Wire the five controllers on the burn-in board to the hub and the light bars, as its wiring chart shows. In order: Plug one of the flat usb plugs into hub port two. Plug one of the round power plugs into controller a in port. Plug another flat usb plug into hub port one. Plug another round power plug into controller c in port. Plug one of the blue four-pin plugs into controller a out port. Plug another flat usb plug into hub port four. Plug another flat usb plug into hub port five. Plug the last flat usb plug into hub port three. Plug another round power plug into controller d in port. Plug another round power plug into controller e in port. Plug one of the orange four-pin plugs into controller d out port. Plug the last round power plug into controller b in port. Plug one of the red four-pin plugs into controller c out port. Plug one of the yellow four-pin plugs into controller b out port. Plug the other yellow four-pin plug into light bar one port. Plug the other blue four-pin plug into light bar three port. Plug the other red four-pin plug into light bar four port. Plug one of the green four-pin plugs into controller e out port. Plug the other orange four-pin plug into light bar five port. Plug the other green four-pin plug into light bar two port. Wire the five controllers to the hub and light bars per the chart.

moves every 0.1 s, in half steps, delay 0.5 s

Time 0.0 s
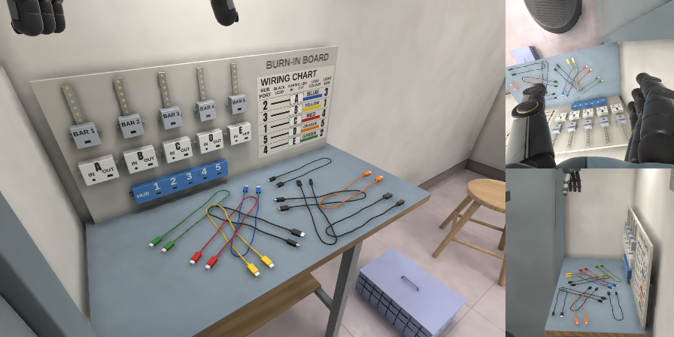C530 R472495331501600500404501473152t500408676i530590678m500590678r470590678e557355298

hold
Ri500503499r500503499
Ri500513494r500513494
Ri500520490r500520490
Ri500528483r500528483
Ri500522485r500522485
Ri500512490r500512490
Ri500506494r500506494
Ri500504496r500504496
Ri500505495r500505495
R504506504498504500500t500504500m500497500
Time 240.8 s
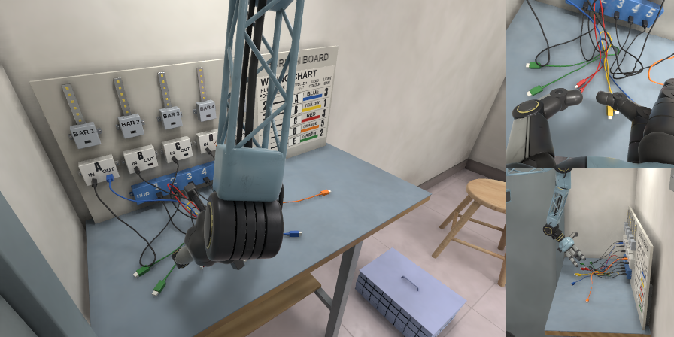C530 R473605352471572563582485555021t500476658i530624657m500520660r470625657e517449350

hold
R500500500
hold
hold
R500510508500502500500
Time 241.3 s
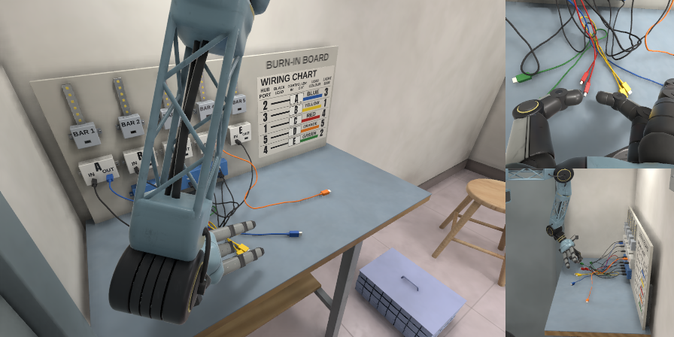C530 R469611348495571570596484523021t500476658i530624657m500520660r470625657e509461343

R500520516500506500500
R500530522500508500500
R498532526500508500500
R498530520
R498524514500502500500
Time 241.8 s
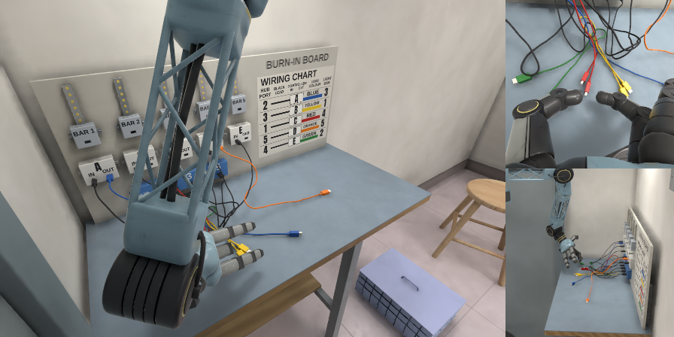C530 R469611348496570571596484522021t500476658i530624657m500520660r470625657e508462342

R500520506
R500516504
R500508502
R502504500
R502502500t500500501
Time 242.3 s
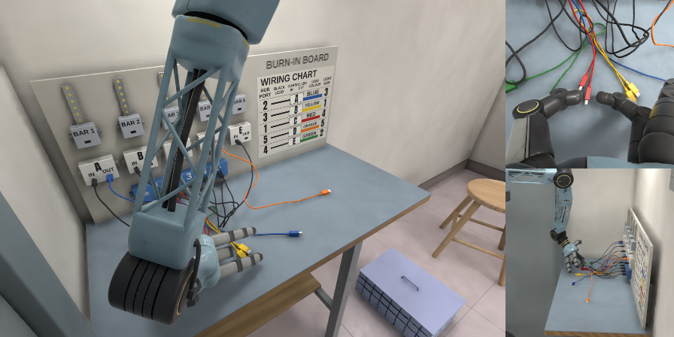C530 R468619353500570571597483516021t500476658i530624657m500520660r470625657e509469343

hold
hold
hold
Rt500503500m500497500
Rt500505500m500495500
hold
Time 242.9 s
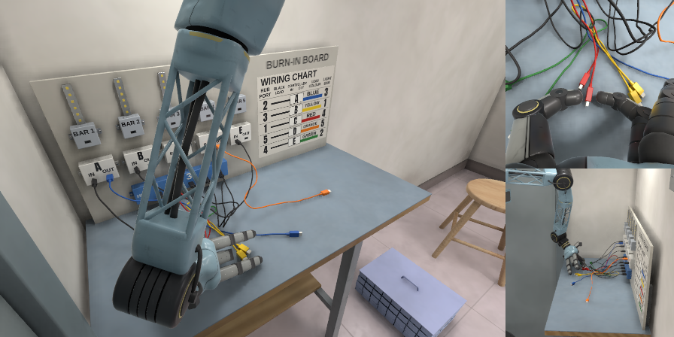C530 R468622354500570571597484516020t500477657i530624657m500520660r470625657e509472343

Rm500495500
Rt500503501m500495500
Rm500495500
Rt500504500m500495500
Rt500506496i500498501m500488493r500497503
Rt500513491i500495504m500477483r500493506
Rt500519486i500492506m500469474
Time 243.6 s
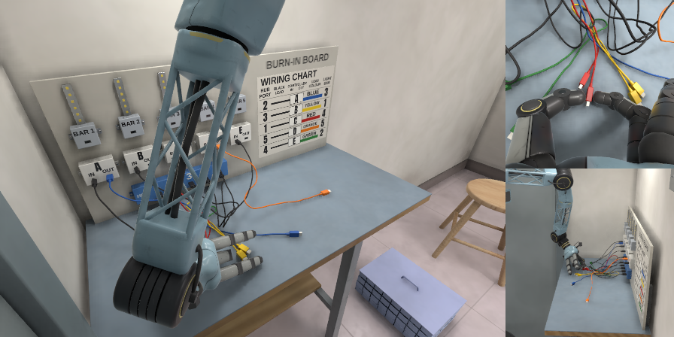C530 R468622354500570571597484516010t500481657i530624657m500515660r470625657e509472343

R500498500t500516490i500492506m500474481r500492506
R500490500t500514492i500492506m500476485r500492506
R504484494t500510495i500492505m500481489r500492506
R510480488500498500500t500508496i500492505m500484492r500492505
R522480472500494500500i500492505r500492505
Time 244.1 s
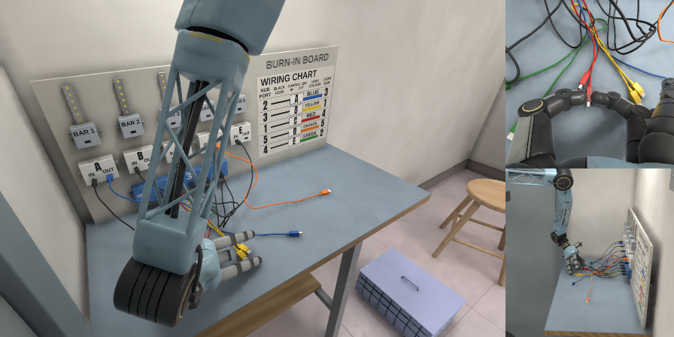C530 R468622354500570571597484516004t500484657i530621660m500511659r470621660e509472343

R536484452500490500500i500492505r500492505
R546492440500488500500i500492505m500484491r500492505
R548498436500488500500t500510495i500492504m500483490r500492504
R544504444500490500500i500491504
R532512458500492500500r500496502
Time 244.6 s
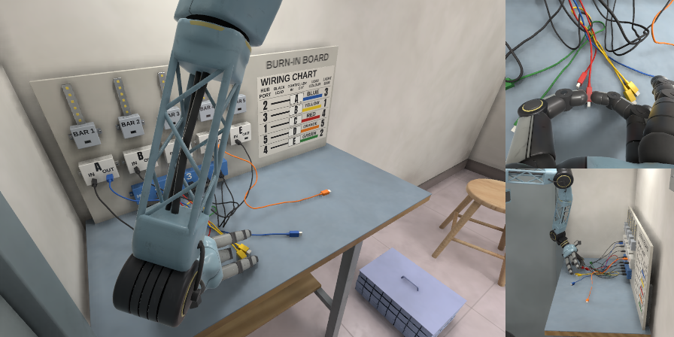C530 R470619352499570571597484517004t500484657i530609668m500511659r470609669e509469343

R520516474t500509496i500496502m500484491r500496502
R508518488
R502514496t500510495m500483490
R502512498500500500500t500512493m500479487r500497501
Rt500514492m500476484
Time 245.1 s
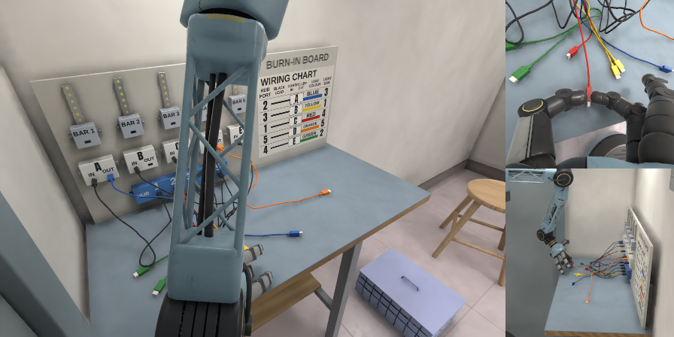C530 R481618337492571570595484527004t500484657i530597675m500511660r470598675e507467341

Rt500516490m500473481
Rt500518488m500471478
Rt500520487m500469476
hold
hold
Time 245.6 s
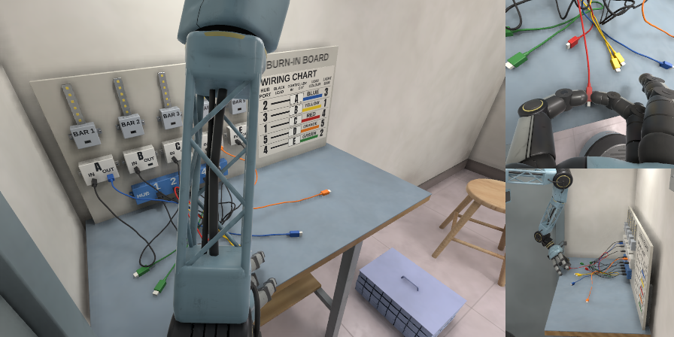C530 R483620335492570571594481529004t500484657i530594676m500511660r470598675e506471339

hold
R504500496
R508494492
R512488482
R518482472
R526480456t500518488m500470477r500498501
R532482444t500515491i500496502m500474482r500495502
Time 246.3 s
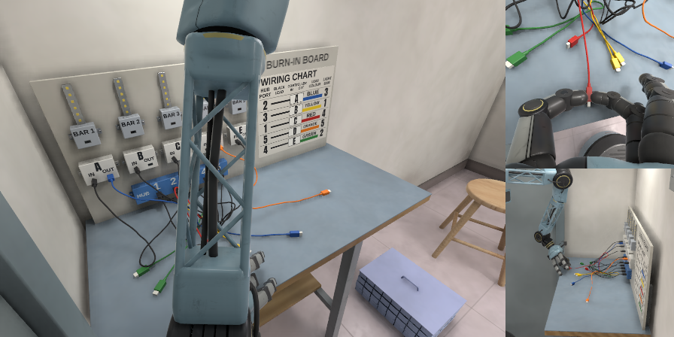C530 R483620335492570571594481529003t500485657i530594676m500511659r470598675e505471339

R536486440t500512493i500493503m500479486r500492503
R532490446t500511494i500496501m500480487r500496502
R514496478t500513492i500501500m500476484r500501500
R492500514t500511494i500502499m500481488r500501499
R472506548t500508496m500484491r500501499
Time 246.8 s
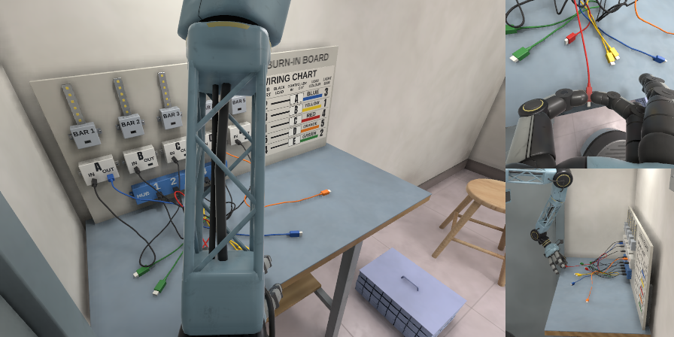C530 R487617329491571570594483529003t500485657i530594676m500511659r470595676e505469339

R462512566i500501499r500502499
R462514568t500509495i500503499m500483489r500503499
R468516556t500512493m500479486r500503499
R480516536t500514492m500476484r500502499
R490518518t500516490m500474481
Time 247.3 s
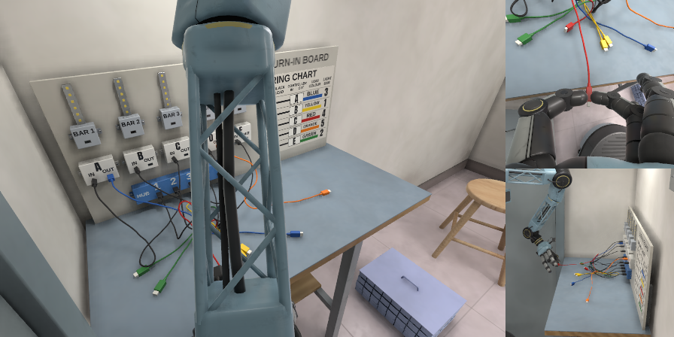C530 R492615320491570571594483529003t500484657i530591678m500511660r470591678e503470336

R496512506t500518488i500501500m500471478
R498508502t500514491m500476483
Rt500505497i500499500m500491495r500498501
R502504502t500499500i500499500m500499500
Rm500501500
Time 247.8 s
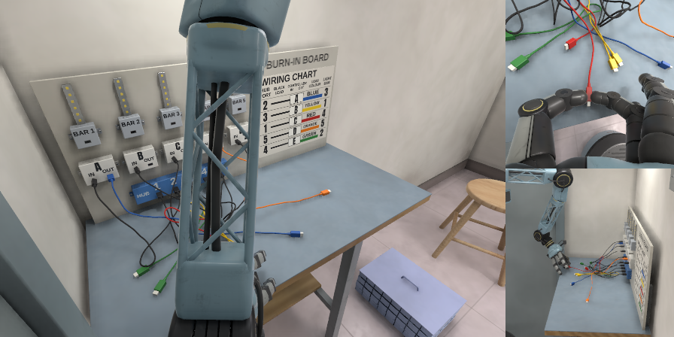C530 R483619335491570571594483528004t500484657i530594677m500511660r470593677e506469340

Rt500499500
Rt500499500m500500499
Rt500497500m500502499
Rt500492500i500510495m500508499r500505498
Rt500490500i500517491m500510499r500514493
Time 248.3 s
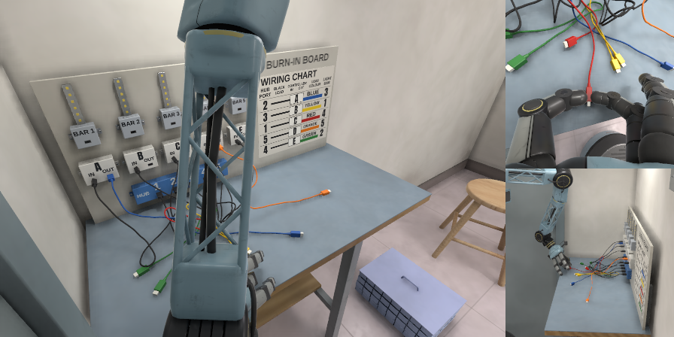C530 R482620336493570571594482528004t500484657i530594677m500511660r470597675e506470340

Rt500494500i500517491m500507500r500517490
Rt500499501i500516490m500503501r500524483
Ri500515489m500500501
Ri500512491r500510492
Rt500501500
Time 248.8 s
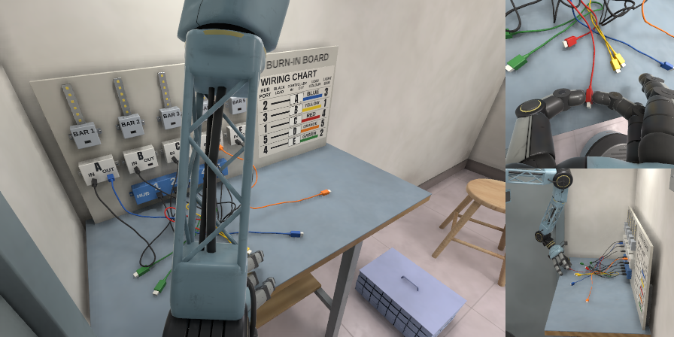C530 R482620336493570571594482528012t500480657i530595676m500515660r470598675e506470340

Rt500501500i500503497
Ri500501499
Ri500503497
R500498500t500501500i500503497m500499500
R500490500t500502499i500502498m500497499r500499501
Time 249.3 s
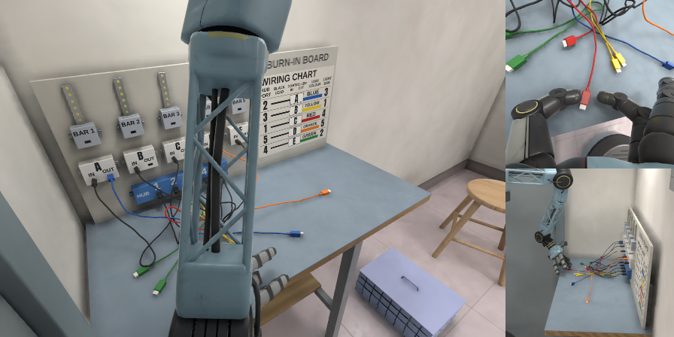C530 R482621336491570571594483529024t500475658i530621660m500522660r470625657e506471340

R500480500500498500500t500501500i500503497m500499500r500500499
R502472500500490500500i500505496r500500499
R504468500500482500500r500501499
R504472502502470502500i500503497
R506482502502456502500
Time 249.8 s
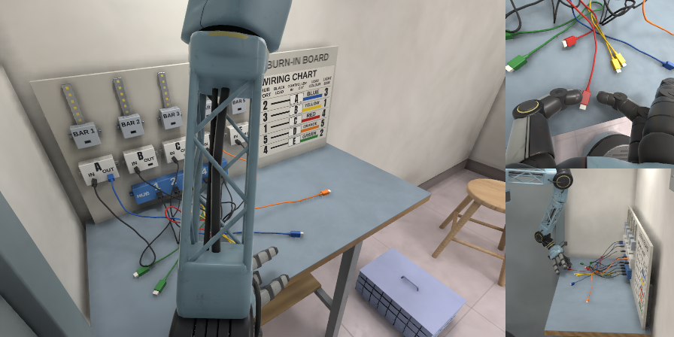C530 R482621336491570570594483529022t500476658i530622659m500522660r470625657e506471340

R506488502502448502500
R506492502502444502500
R506494504502440502500
R506496506500440502500
R506498506500440502500
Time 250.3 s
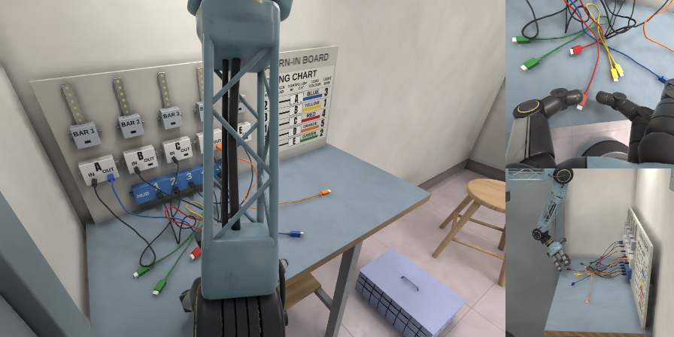C530 R482613336478570568588484545020t500477658i530625657m500520660r470625656e507463341

R504498508500440502500
R504498508500440504500
R502498510500440504500e530486526
R502500512500440504500e528484524
R500500512498442502500e526486520
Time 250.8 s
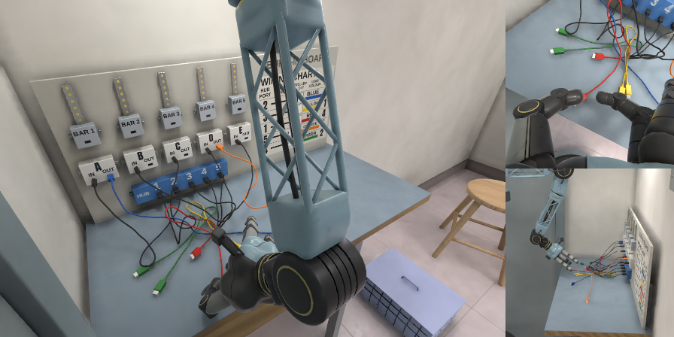C530 R483612337446569548553484583020t500477658i530625657m500521660r470625656e510457344

R500500512498442502500e500488498
R500500512498442502500e488494488
R498500508498442502500e496498496
R498500512498444502500e502502502
R498500514498442502500e494506496
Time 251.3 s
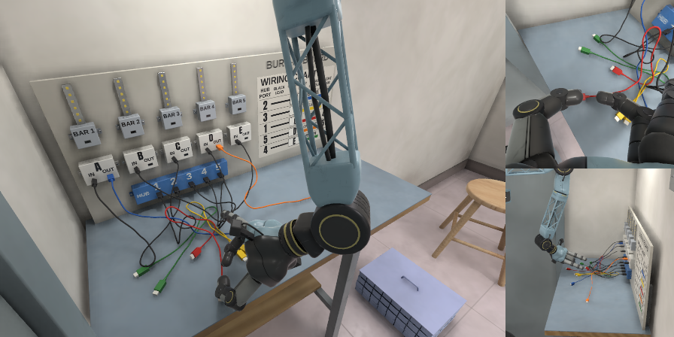C530 R483611338427567513503484599020t500477658i530625657m500521660r470625657e517453350

R496502512498440500500
R496502510498440500500
R496500510498440502500
R494500510498440502500
R492500508498440500500
